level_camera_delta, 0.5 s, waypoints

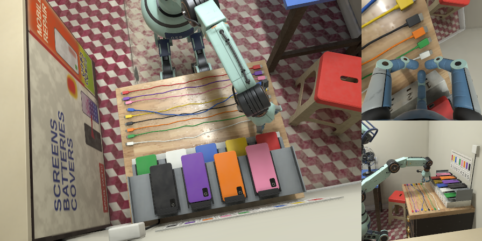R 222 1013 299, 31 95 8, 69 -17 -70, 15, tips 0 -16 132, 14 8 133, -14 8 132. Base. Camera 1054, -7 96 28, 100 7 0

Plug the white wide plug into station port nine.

R508536505500510500499t500501500i500500500m500500500 B500500500
